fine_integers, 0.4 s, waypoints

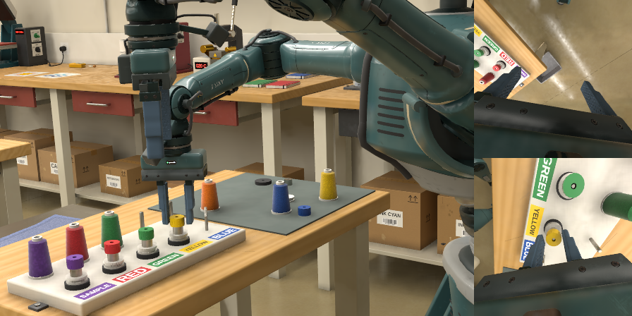R 463 -216 68, 0 0 -100, 99 -12 0, 32. L 448 130 280, 0 0 -100, 0 100 0, 110. Base. Camera 339 1143 479, 1 -98 -22, -100 0 -5
46306,-21644,6823,-23551,-20789,-18,3238,44806,12954,27992,-4,31415,-3,11000,0,0,0

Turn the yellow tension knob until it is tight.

46335,-21629,6833,-20669,-23668,-32,38,44800,12958,27980,2,31420,-3,11000,1,4,0
